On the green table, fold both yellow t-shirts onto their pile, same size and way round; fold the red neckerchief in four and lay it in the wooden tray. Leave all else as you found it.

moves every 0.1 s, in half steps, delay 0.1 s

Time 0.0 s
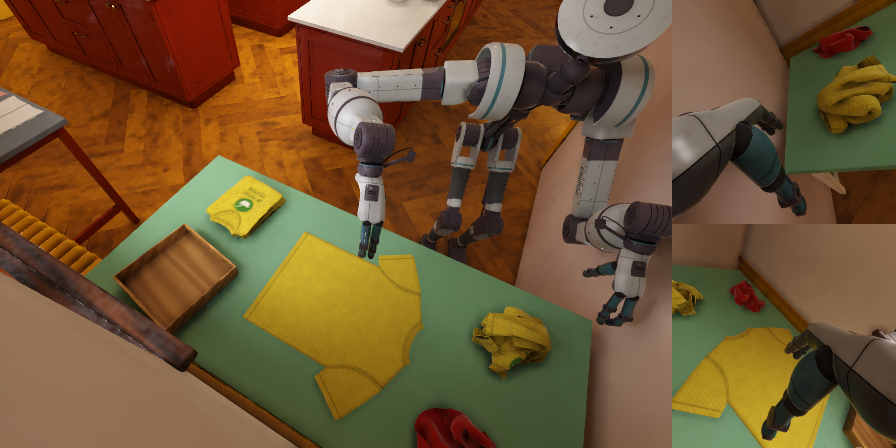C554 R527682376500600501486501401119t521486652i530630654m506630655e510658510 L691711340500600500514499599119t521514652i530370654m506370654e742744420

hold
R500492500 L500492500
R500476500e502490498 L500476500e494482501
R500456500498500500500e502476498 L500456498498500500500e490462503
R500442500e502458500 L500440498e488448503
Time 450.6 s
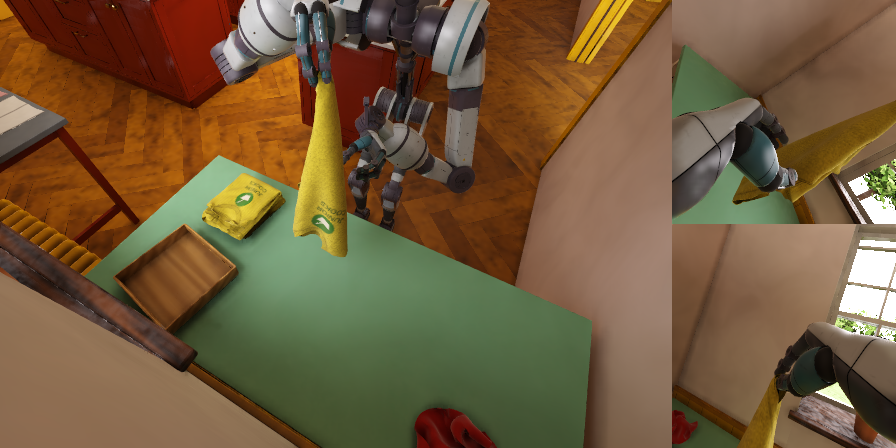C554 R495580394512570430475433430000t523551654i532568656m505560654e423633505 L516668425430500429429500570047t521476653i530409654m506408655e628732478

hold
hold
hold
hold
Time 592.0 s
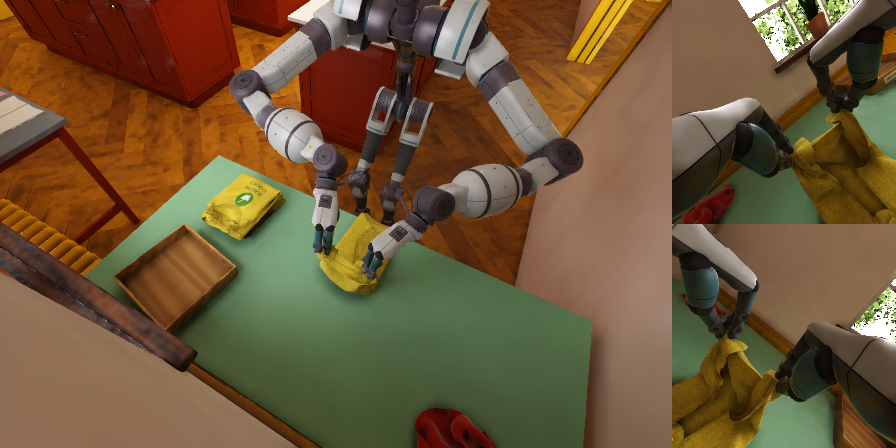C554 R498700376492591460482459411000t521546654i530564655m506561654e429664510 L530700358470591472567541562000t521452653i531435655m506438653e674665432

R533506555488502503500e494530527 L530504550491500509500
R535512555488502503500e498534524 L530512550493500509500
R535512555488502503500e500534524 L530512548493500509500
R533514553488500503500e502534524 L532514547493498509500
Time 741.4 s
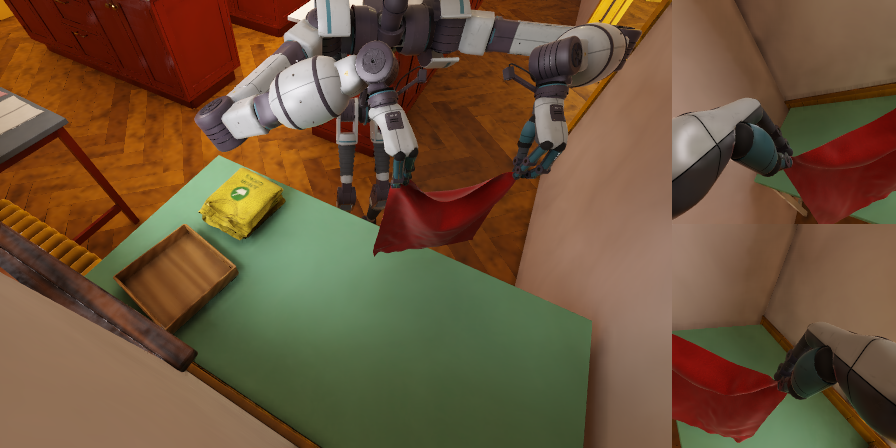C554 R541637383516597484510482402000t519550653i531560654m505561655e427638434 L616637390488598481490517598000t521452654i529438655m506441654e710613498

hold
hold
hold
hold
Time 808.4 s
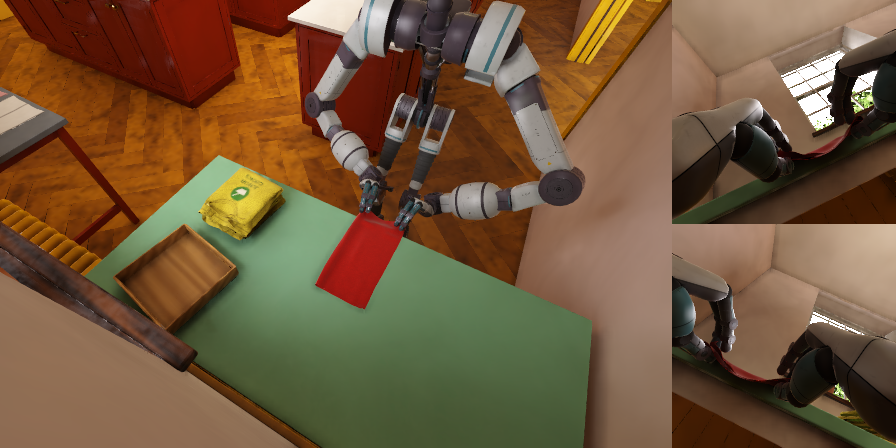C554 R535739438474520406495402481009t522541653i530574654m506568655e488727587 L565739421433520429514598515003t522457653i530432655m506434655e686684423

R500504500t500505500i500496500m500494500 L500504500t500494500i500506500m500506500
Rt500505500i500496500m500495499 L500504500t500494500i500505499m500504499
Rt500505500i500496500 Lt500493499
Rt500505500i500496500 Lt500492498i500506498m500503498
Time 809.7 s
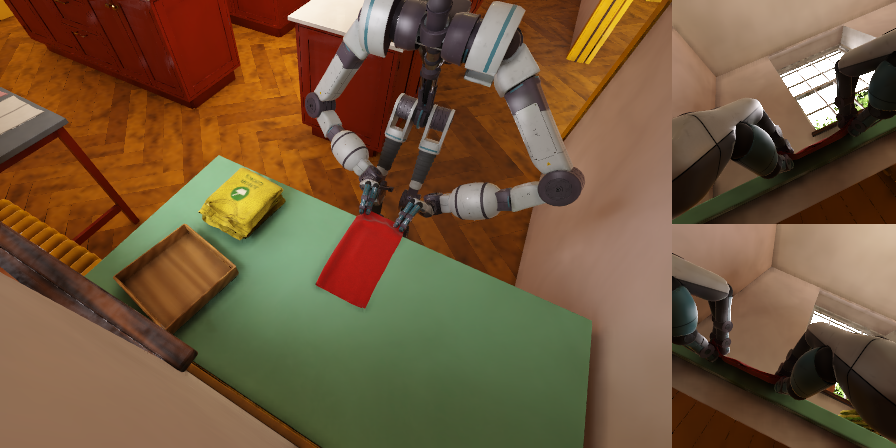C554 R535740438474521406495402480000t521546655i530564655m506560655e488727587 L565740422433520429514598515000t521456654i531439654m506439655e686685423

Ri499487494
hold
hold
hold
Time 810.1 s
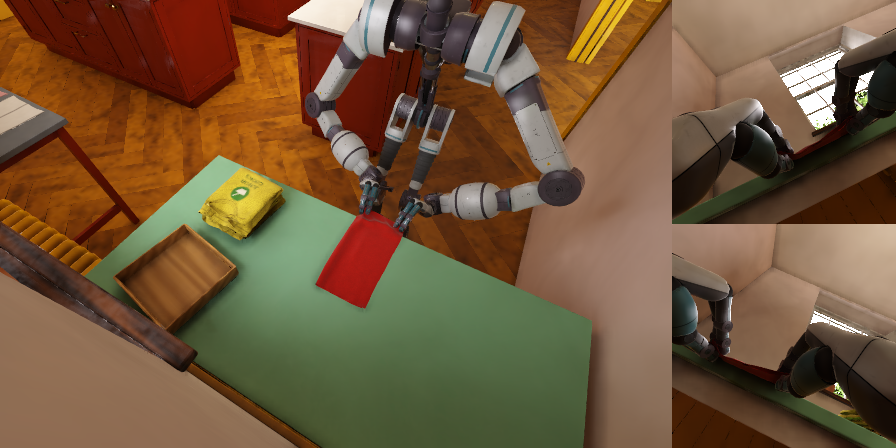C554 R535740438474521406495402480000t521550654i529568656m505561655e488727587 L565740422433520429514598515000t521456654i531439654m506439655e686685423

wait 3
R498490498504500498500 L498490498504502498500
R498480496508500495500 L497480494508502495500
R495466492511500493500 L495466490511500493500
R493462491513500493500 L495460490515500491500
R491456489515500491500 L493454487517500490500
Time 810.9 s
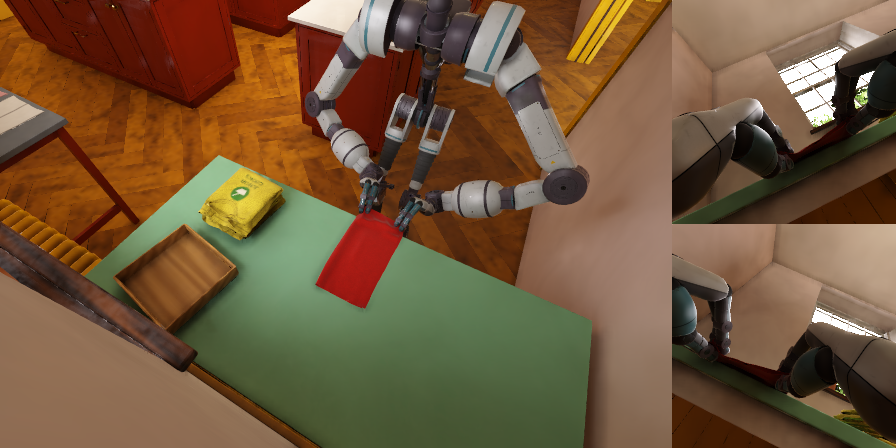C554 R535735437474527407492404474000t521550654i529568656m505561655e488726589 L564735420433527430517596520000t521456654i531439654m506439655e690679422

R493456489517500490500 L493454487517500490500e525454488
R493454487517500490500 L493454485515500491500
R491454485515500491500 L493456485515502491500
R489456485515500491500e497500492 L492458483515502491500
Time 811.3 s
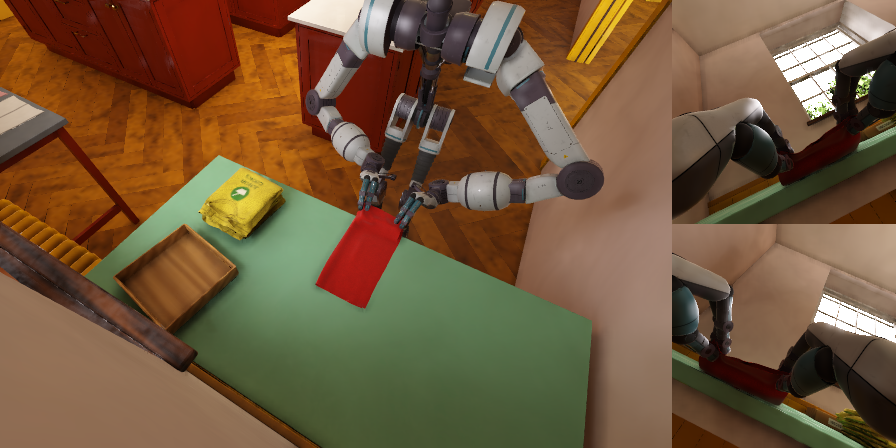C554 R533727434477539411486408464000t522550654i529568656m505561655e489726591 L563727417436539434524592531000t521456654i531439654m506439655e695671420

R490458483517500490500e495500486 L490458483517500490500
R488458481517500490500e490500479 L488458481517500490500
R488458479517500490500e487500471 L488460477517500488500
R486460477517500490500 L488462475517500488500
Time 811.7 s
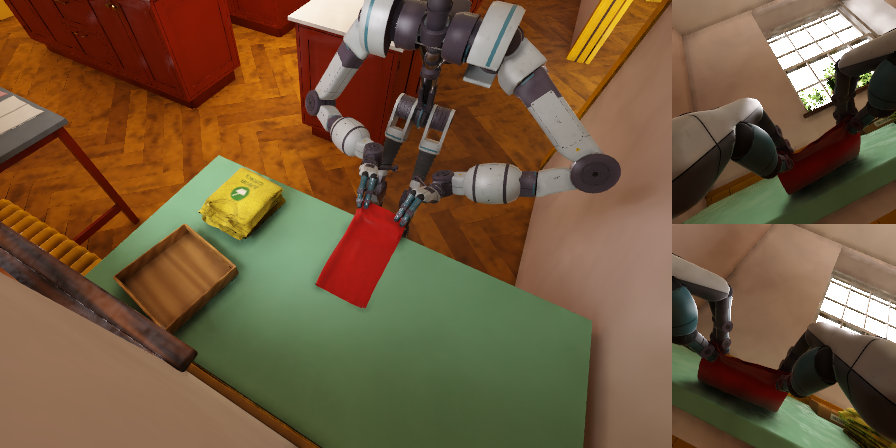C554 R531719431480551416480414453000t522550654i529568656m505561655e487726587 L561719414439551440530586541000t521456654i531439654m506439655e699663419

R484460473517500490500 L486460473517500490500
R484462473517500490500 L486460473517500490500
R484460473517500490500 L486462473517500490500e507458489
R484462473517500490500 L485462471517500490500e505456488
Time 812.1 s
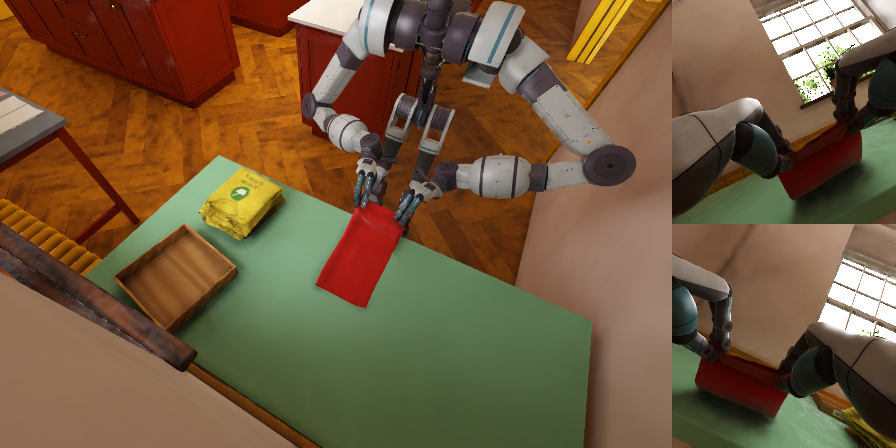C554 R528712426483561423474422443000t522550654i529568656m505561655e483725577 L558712409443562446536578551000t521456654i531439654m506439655e701655417

R483462471517500490500 L483462471517500490500
R483464471517500490500 L483464471517500490500
R484460473517500490500 L486462473517500490500
R486462475517500490500e470482432 L488462475517500490500
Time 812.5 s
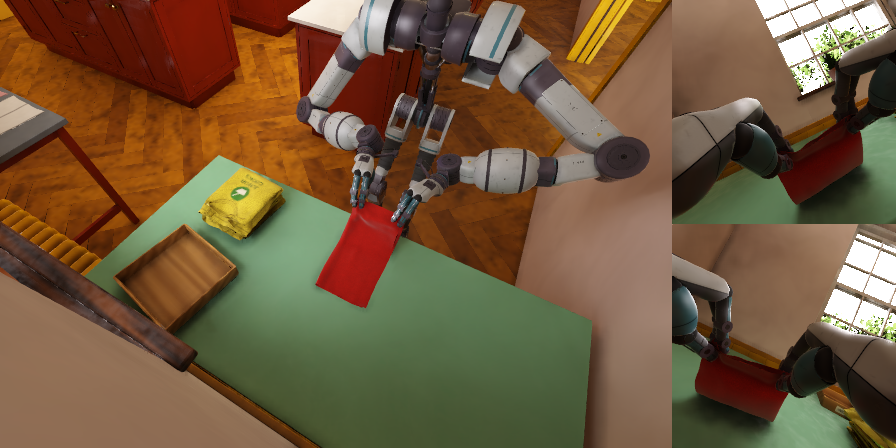C554 R525705420488571431469431435000t522550654i529568656m505561655e477723565 L555706403447571454541569560000t521456654i531439654m506439655e701648415

R486460475517500490500e472480430 L488460475517502490500
R486460477517500490500e476478432 L488460477517500490500
R486458479517500490500 L488460477517500490500
R488460481519500490500 L488460481519500488500
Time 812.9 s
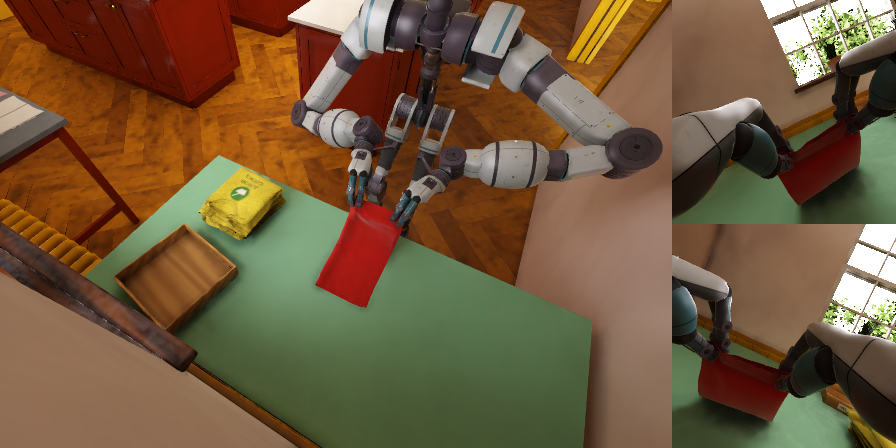C554 R522698416493579439465441427000t522550654i529568656m505561655e473719552 L552698399452580463545558568000t521456654i531439654m506439655e700640413

R490458483519500490500 L490458483519500488500e495454488
R490456483519500490500 L491456485519500488500e489450487
R490456483519500488500 L490456483519500490500
R488454483519500488500 L490456483519500488500
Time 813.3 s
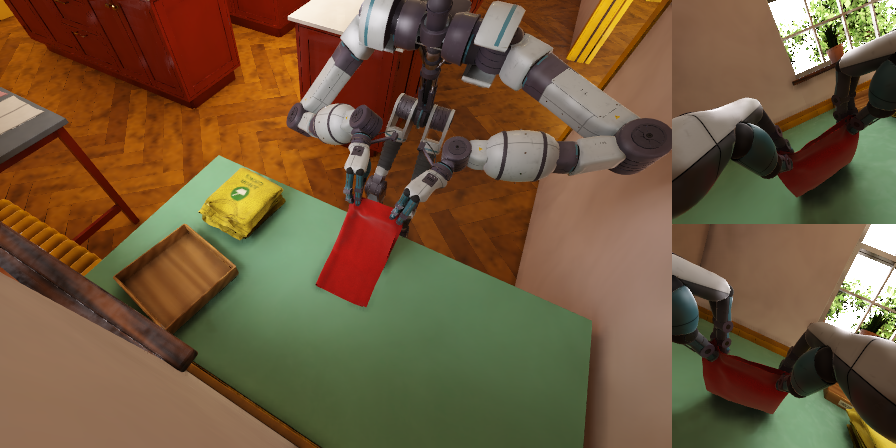C554 R521690413499587450461453420000t522550654i529568656m505561655e470714538 L550690396458587474549546574000t521456654i531439654m506439655e699631411

R489454485519500488500 L490454483519500488500
R491454485519500490500 L491452485519500488500
R491454485521500490500 L493454485519500490500
R493454485519500490500e496462426 L493454485519500490500e487454491
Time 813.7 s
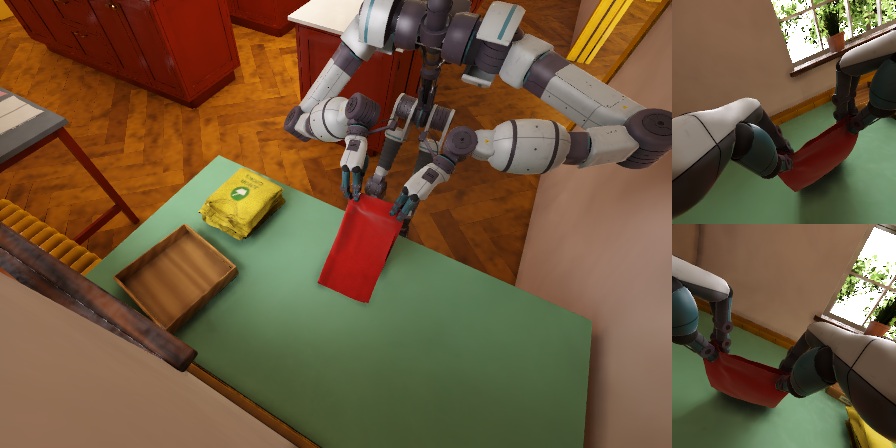C554 R519682410506592462458467415000t522550654i529568656m505561655e470709524 L549682393465593486552532580000t521456654i531439654m506439655e697624409

R493454487519500490500e496460432 L493454487519502488500
R493454489519500490500e498462436 L493454489519502488500
R493454491519500488500e502462436 L495454490519500488500
R495458494519500490500e505464439 L497458492519500488500
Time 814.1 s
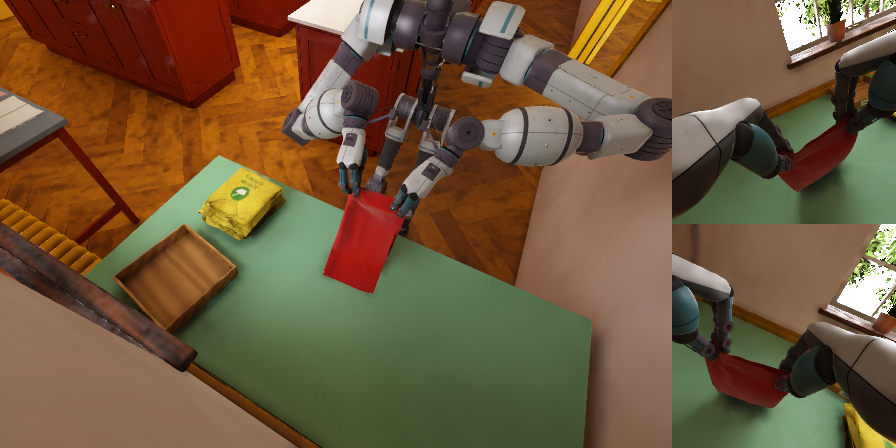C554 R518673408513596474457482412000t522550654i529568656m505561655e469701511 L548673391472596499554517582000t521456654i531439654m506439655e694615408

R498456496519500490500e503462444 L497456494517500488500
R500454498517500490500e490448451 L500454500517500490500
R502452504517500490500e472436458 L502454504515500491500
R503452510517500492500e463428465 L505452512515500491500
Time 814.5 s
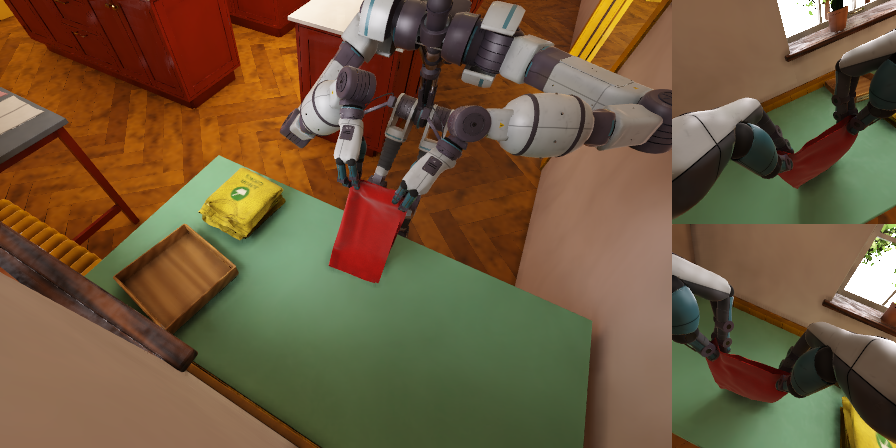C554 R518664408520597486456496410000t522550654i529568656m505561655e467692502 L548664391478597511554503584000t521456654i531439654m506439655e691609407

R505448516515500493500e463428469 L507448515515500491500
R510452517515500491500e468432475 L510450517515500491500
R512456521515500491500e474438476 L512458519515500491500
R512464523517500490500e471438485 L512464521515500491500
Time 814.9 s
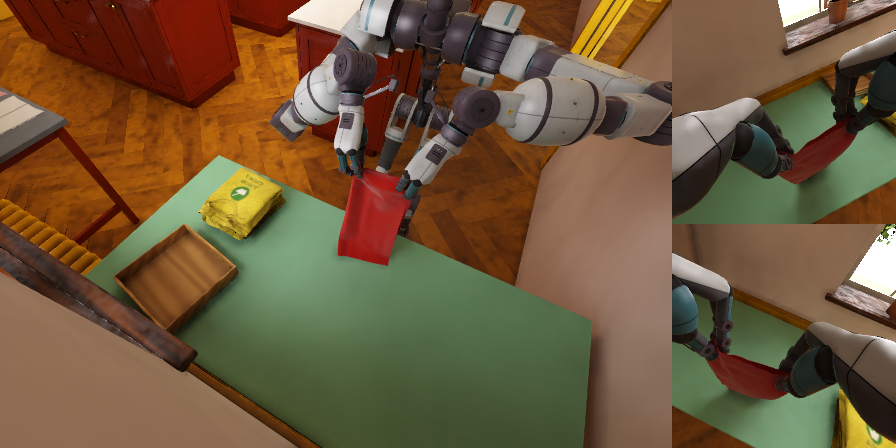C554 R520655411525597497456508411000t522550654i529568656m505561655e461678496 L549654394484597520554491584000t521456654i531439654m506439655e689603407

R512474523515500491500e465440495 L514474523515500491500
R512484523513500493500e468450503 L514484523515500493500
R514494525511500493500e476464504 L514494525513500493500
R517500529511500493500e479472508 L516500527511502493500
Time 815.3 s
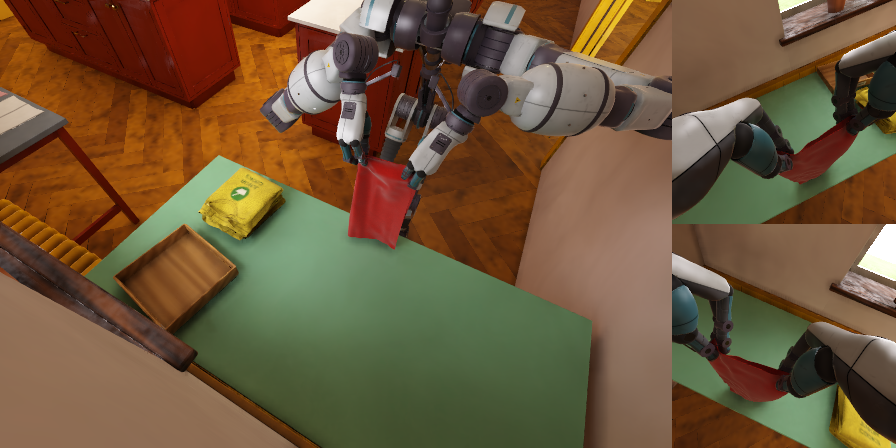C554 R522650416530595506456519412000t522550654i529568656m505561655e455668496 L552650400489595530553480582000t521456654i531439654m506439655e689601407

R519500530509498493500e477472512 L519500530509502493500
R519500534510498495500e473466514 L521500532510500495500
R519502536510500495500e472464519 L521500536508500495500
R522502540509500493500e472462519 L522502540508500495500
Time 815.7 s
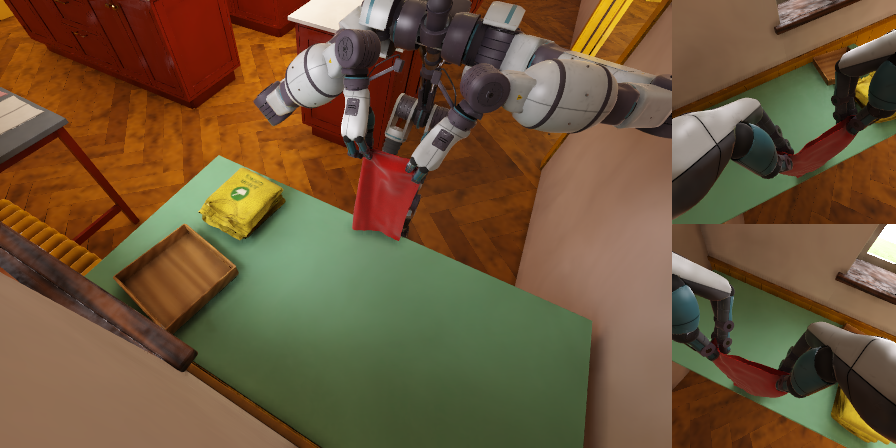C554 R526650423533594512457527414000t522550654i529568656m505561655e450662498 L556650406493593536552473581000t521456654i531439654m506439655e691601408

R524502540507500493500e472462521 L522502540508500495500
R519502534508500495500e477470516 L519504536508500495500
R514502527e483476512 L516502525506500495500
R509502513504500498500e491488507 L509502513504500498500
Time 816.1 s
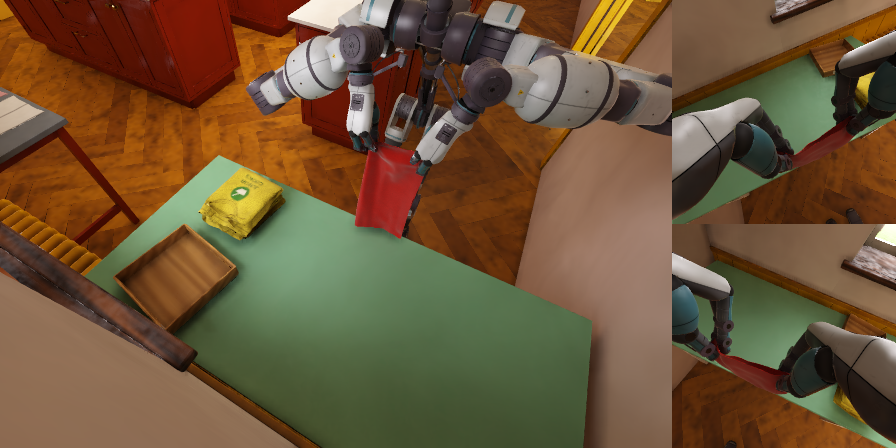C554 R530650431536592517458532415000t522550654i529568656m505561655e446655501 L560650414495591540552468579000t520456654i531439654m506439655e693601409

R503504506
hold
hold
R500500500
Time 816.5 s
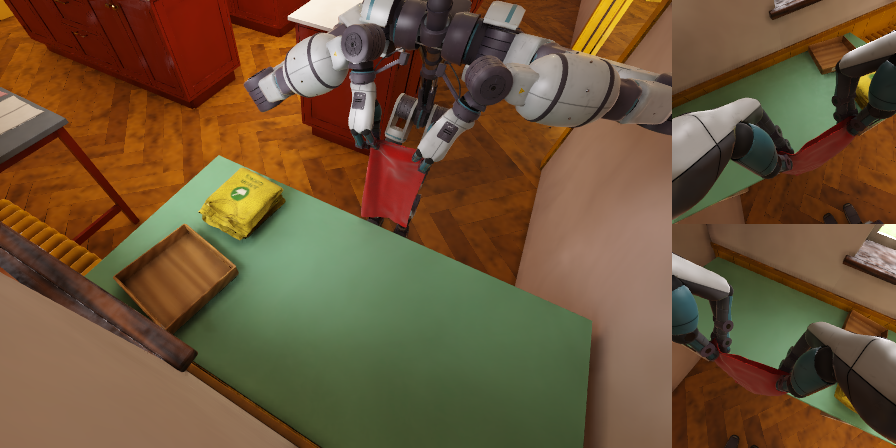C554 R531650432537591518458534416000t522550654i529568656m505561655e445655502 L561650415496591541551466579000t520456654i531439654m506439655e694601409

hold
hold
hold
hold
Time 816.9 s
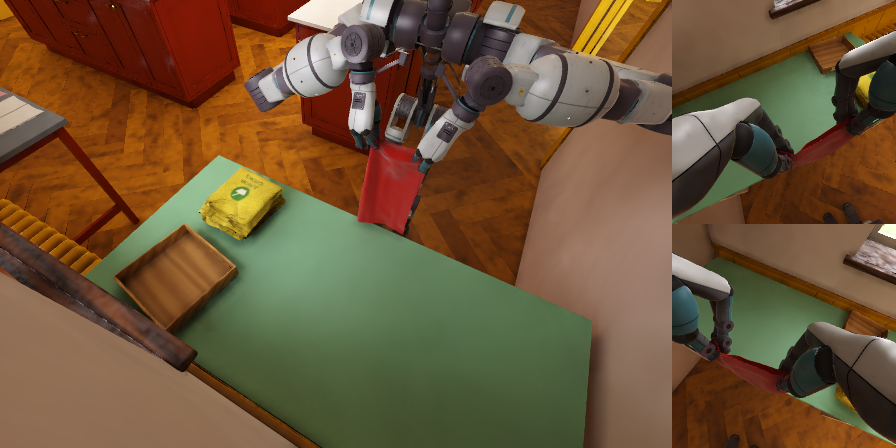C554 R531650432537591518458534416000t522550654i529568656m505561655e445655502 L561650415496591541551466579000t520456654i531439654m506439655e694601409

hold
hold
hold
hold
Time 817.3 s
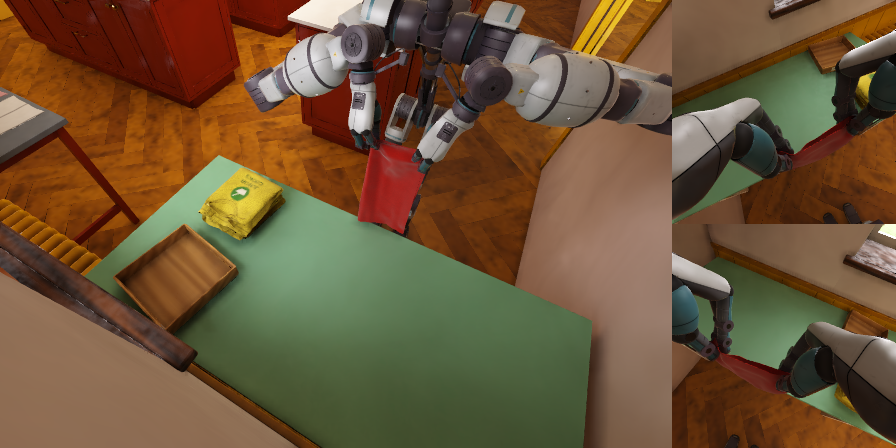C554 R531650432537591518458534416000t522550654i529568656m505561655e445655502 L561650415496591541551466579000t520456654i531439654m506439655e694601409

hold
hold
hold
hold
